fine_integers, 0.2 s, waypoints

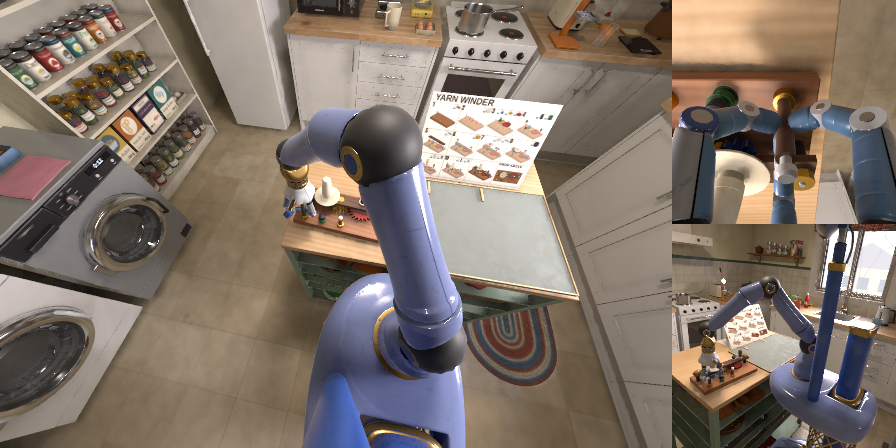R 400 345 74, 2 1 -100, 58 82 2, 8, tips 0 -12 132, 11 6 132, -11 6 132. Base. Camera 5 163 713, 49 9 -87, 18 -98 0
40013,34484,7386,9475,29800,296,847,0,-1151,13163,1124,648,13173,-1072,584,13175,0,0,0

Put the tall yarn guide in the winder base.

40019,34502,7307,9474,29802,300,0,0,418,11917,-966,-552,11130,1021,-615,11128,1,10,0
